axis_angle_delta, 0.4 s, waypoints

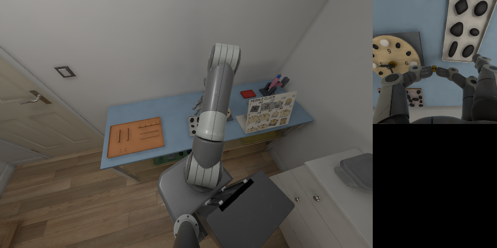R 474 -406 121, -1 -2 -100, 46 89 -2, 6, tips 0 -17 158, 30 95 176, 0 13 160, -30 101 174. Base. Head -34 57. Camera -1 117 940, 46 -31 -83, -56 -83 0

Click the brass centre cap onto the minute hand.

position: -2.4 -9.5 -1.0; rotation: -0.67 -0.06 -0.74 1.0; gripper: 0.0; thumb: 0.0 0.5 -0.3; middle: 0.0 -0.8 -0.5; ring: 0.0 0.0 0.0
base: 0.0 0.0 0.0
head: 0.1 0.0
